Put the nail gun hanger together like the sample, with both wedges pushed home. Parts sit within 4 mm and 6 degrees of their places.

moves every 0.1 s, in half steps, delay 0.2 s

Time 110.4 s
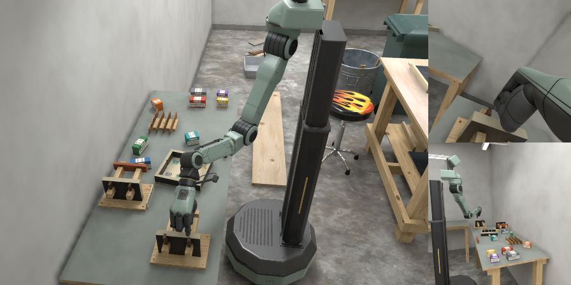C539 R476764452500594466473467409000t527552597i523557649m508553589r487548580e534735565

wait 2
R500514500498500499500
R502526501
R499530502
R499526502
R499524502501500498500
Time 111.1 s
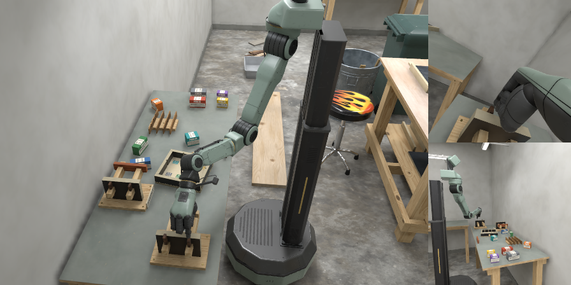C539 R476769452501594465473467410000t527552597i523557649m508553589r487548580e534735565

R502520501
R500516500
R500512500
R500506500
R500500500
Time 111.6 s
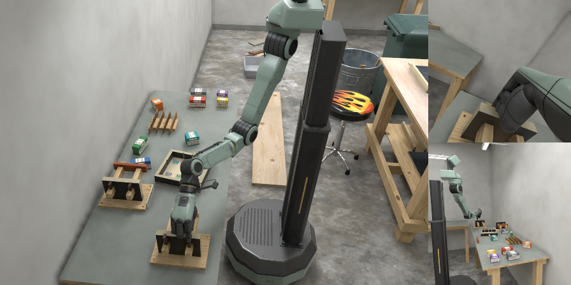C539 R476774452501594465473467409000t527552597i523557649m508553589r487548580e534736565

R500484500
R498466501
R482458503
R463460506
R433472508
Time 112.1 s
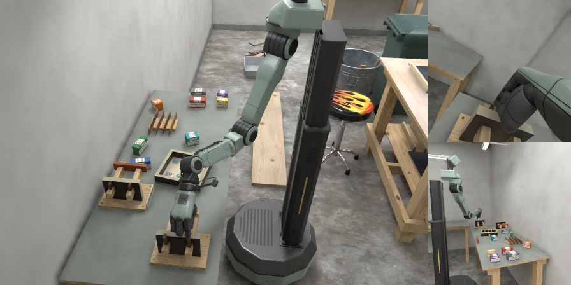C539 R475768452501594465473467410000t527552597i523557649m508553589r487548580e533735565

R412488510
R416500509
R435508508
R467514507
R493518502499500502500
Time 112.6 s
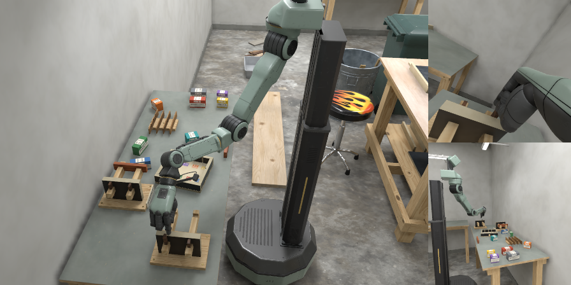C539 R455766454502594466473467409000t527552597i523557649m508553589r487548580e520725561

R502522501
R502524501
R500522500
R500520500
R500516500
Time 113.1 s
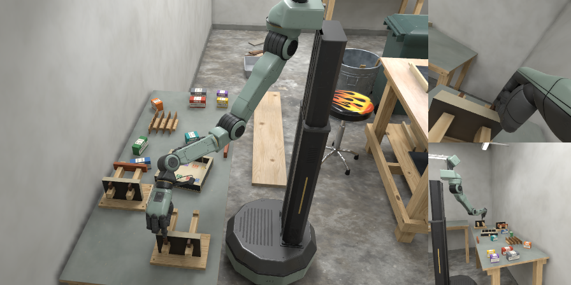C539 R454772454501594465473467409000t527552597i523557649m508553589r487548580e520725561

R500512500
R500506500
hold
hold
hold
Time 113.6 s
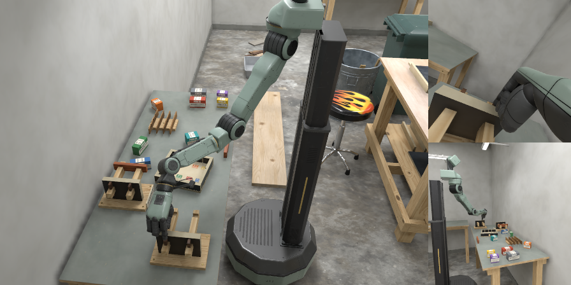C539 R454774454501594465473467409000t527552597i523557649m508553589r487548580e519724561

R500476500
R500450500
R500438500
R500442500
R500464500
R500488500
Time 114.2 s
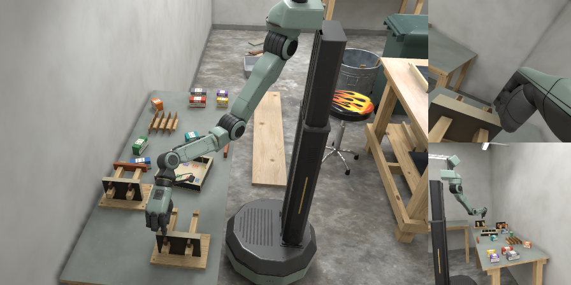C539 R454764454501594465473467410000t527552597i523557649m508553589r487548580e520725561

hold
hold
hold
Rt500501505i499511503m500500505
Rt497491534i498530505m499506526
Rt494463551i504553503m498533551
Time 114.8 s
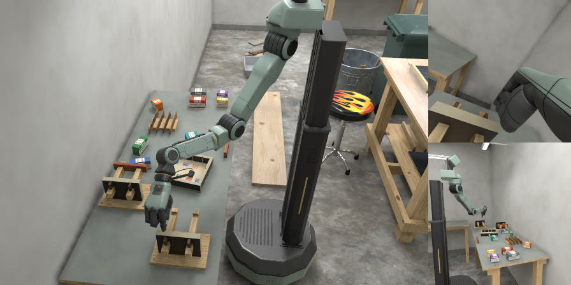C539 R454761454501594465473467409000t527552597i523558649m508553590r487548580e519724561

Rt494442541i506553499m497563551
Rt496446516i506533497m500558530
Rt498472501i505520496m503533507
Rt499488497m503517499
Rm502510499
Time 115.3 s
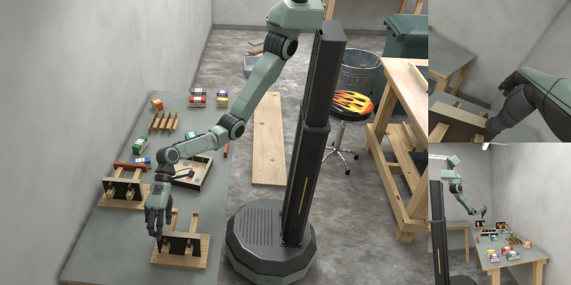C539 R454761454501594465473467409101t520494649i528616652m506614651r487548580e519724561

hold
hold
hold
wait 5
R503504526497502495500t500508501i500494501m500497500
R507508556494504492500t500512501i500491501m500493500
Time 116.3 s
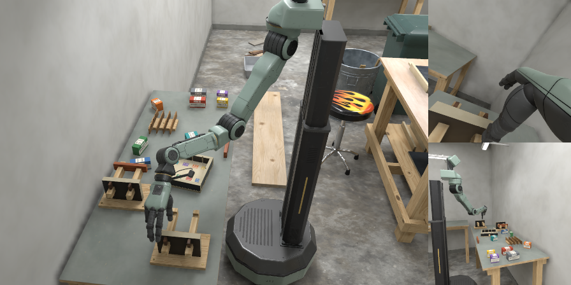C539 R454761454501594465473467409115t520487647i530625649m508626650r487548580e519724561

R512514587491504489500t500513501i500489500m500490500
R517514607488506484500t500511500i500490500m500489500
R520516618489508482500t500511500i500490500m500489500
R523518621489508482500t500511500i500490500m500490500
R525518622489508482500t500511500i500490500m500490500
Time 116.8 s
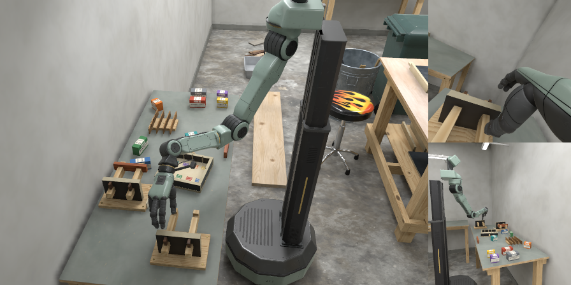C539 R457764475508590458466463414089t520504648i530610650m508613649r487548580e528738579

R525516622490510483500t500511500i500490500m500490500
R527514622490510483500t500511500i500489500m500489500
R527514622490510485500t500509500i500489500m500489500
R528514620492512485500t500507500i500494500m500489500
R530514621492512483500t500501500i500495500m500495500
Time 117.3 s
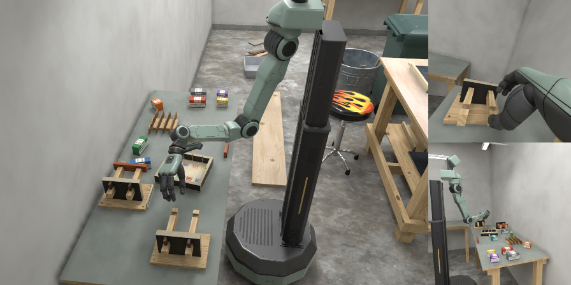C539 R464767508517583447452461422055t520521648i530593650m508596650r487548580e544749598

R531512622492512485500t500501500i500497500m500495500
R534512620494514486500i500499500m500499500
R534512620494514486500t500507499i500496499m500496499r500500498
R534512620494514486500t500501500i500499500m500498500r500500499
R535512616496514486500t500502500i500498500
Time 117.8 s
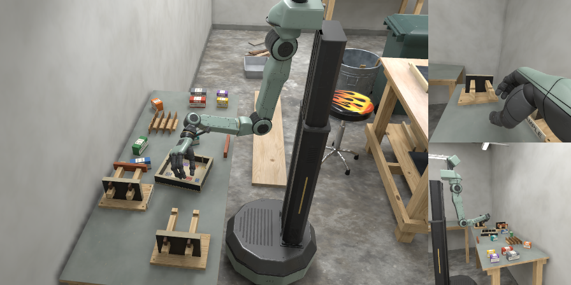C539 R472770541519576439437462433043t520525648i530587650m508587650r487548580e563753609

R536512612495516488500t500498501i500501501m500501501r500500501
R537510611495516488500
R537510609495516488500
R538510607497518489500
R539510603499518489500
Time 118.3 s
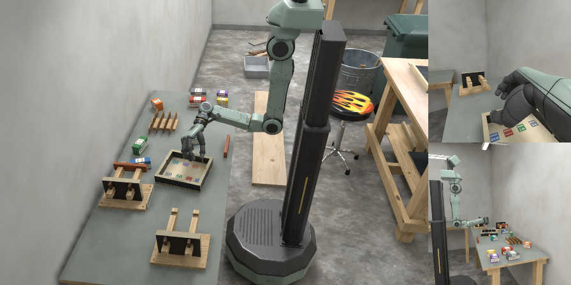C539 R482773572517570431423466446040t520526649i530586650m508586650r487548580e576753608

R540510599498518491500
R541510597496518491500
R541508595496520491500m500499500
R545508590498522491500
R548510587500522492500
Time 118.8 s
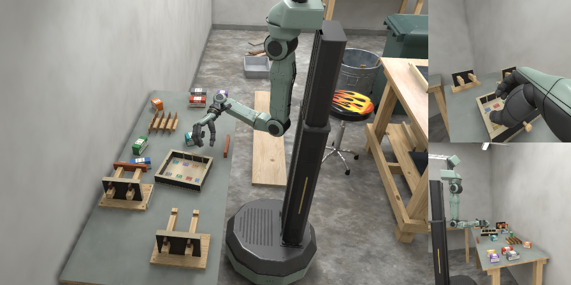C539 R492775600509566426412470464040t520526649i530586650m508586650r487548580e579753603

R549510581503524490500
R554510572505528491500
R556510564505530491500
R558512552507534492500
R558514536512540489500
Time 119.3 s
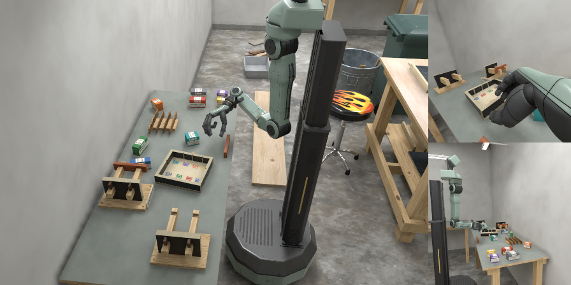C539 R505777622493566426403477488040t520526649i530586650m508585650r487548580e579752596

R556520516514542487500
R540522497517536486500
R522528488516526488500
R511538491509514492500
R502540499
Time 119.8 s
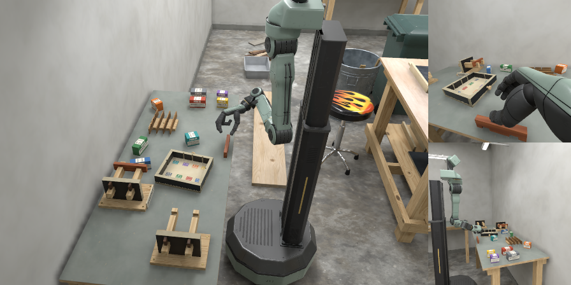C539 R518782628475575439403485521040t520526649i530586650m508585650r487548580e578747575

R499524502
hold
R500500500502500501500
hold
hold
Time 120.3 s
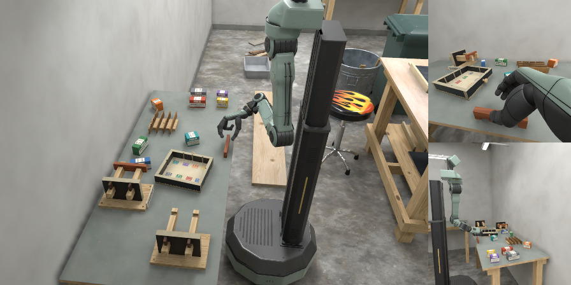C539 R518789628475577442404487524040t520526649i530586650m508585650r487548580e578746573

hold
hold
hold
hold
hold
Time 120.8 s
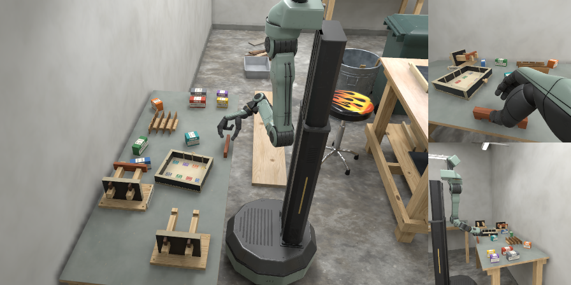C539 R518789628475578442404487524040t520526649i530586650m508585650r487548580e578746573

R501524498
R499548498
R499552498
R499544498
R500534500
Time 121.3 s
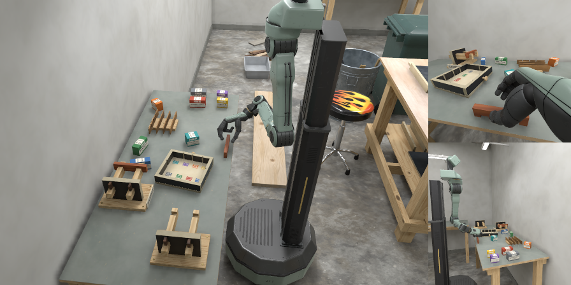C539 R518797627475577442404487524040t520526649i530586650m508585650r487548580e578747574

R500526500
R502516501
hold
Rr500500502
hold
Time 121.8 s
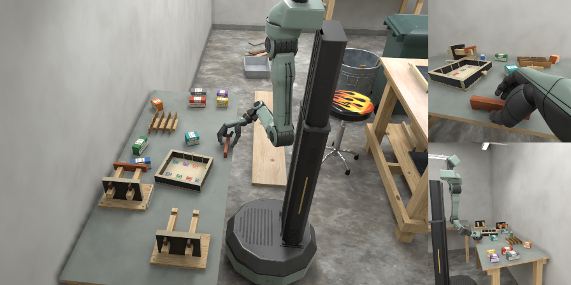C539 R518801627474579444404485523040t520526649i530586650m508585650r486548579e579746574

R501512498492502500500t500503500i500497500m500498500
Rt500506500i500493500m500495500
Rt500506500m500495500r501500501
Rt500505500i500493500m500495500
Rt500505500i500493500m500495500
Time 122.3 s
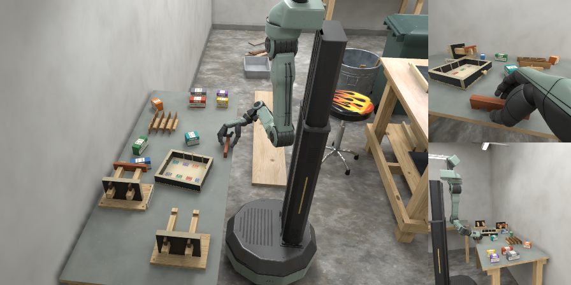C539 R518801627474579445404485524030t520531649i530580650m508581650r486548579e578746573

Rt500505500i500493500m500495500r500500501
Rt500505500i500493500m500495500
Rt499505500i500498499m500495500
Rt499505500m500495500
Rt500502500i500496499m500499500
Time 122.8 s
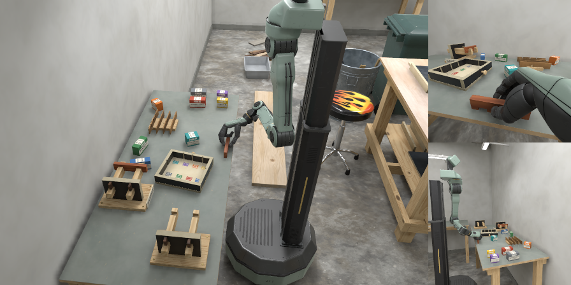C539 R518801627474579445404485524017t520538649i531573651m508574650r486548578e578746573

Rt501511497i499491498m500495498r501500500
Rt502520493i498486496m499491495r500501497
Rt503528489i497483494m499487494r500500497
R501512498r500500497
Rr500501497
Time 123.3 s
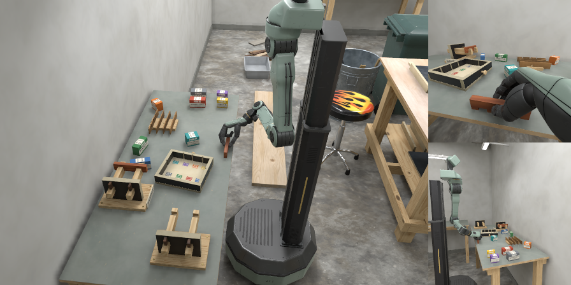C539 R518801627474579445404485524013t520539649i531571651m508572650r486550576e579746573

hold
Rr500501497
R501508498
R501498498r501501497
R501482498
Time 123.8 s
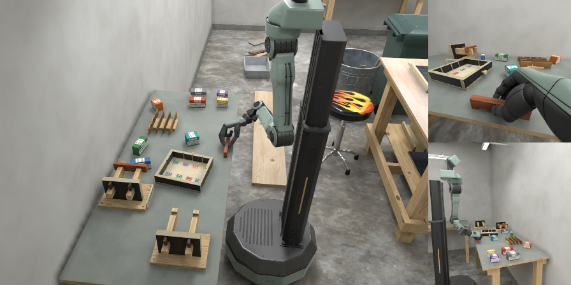C539 R518801627474579444404485523012t520540649i531571650m508571649r485552573e579747574

R501464498t503527490r500500497
R500452500t502520493i498488496m500493496
R500452500r500499498
R500458500t502523492i498487496m499491496r500499498
R500476500t503526490i498486495m499490496
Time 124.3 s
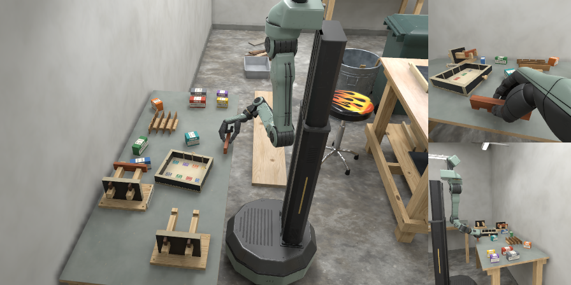C539 R518790627474578443404486525013t520539649i531570650m508571649r486552569e579746573

Rt503528490
Rm500490495
hold
R499498502500498500500
R497490510494490505500
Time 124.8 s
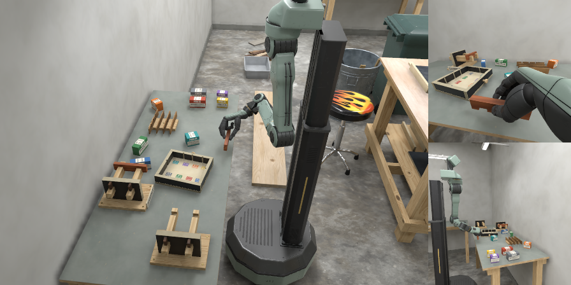C539 R518788627474577442404486525012t519539649i531570650m508571649r486552568e579746572

R489480518491480510500
R475468516488468513500
R460458501485458515500
R453462476488456513500
R449470454490458512500
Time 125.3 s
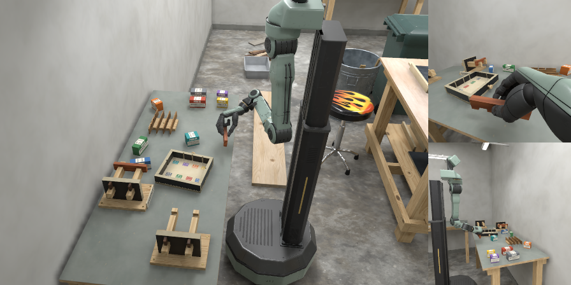C539 R513781628483570431402479503012t519539649i531570650m509571649r486552568e578751589

R449476439493462510500
R452480428495466509500
R456484423496468507500t504528490
R457488419496470505500
R459488413496472505500
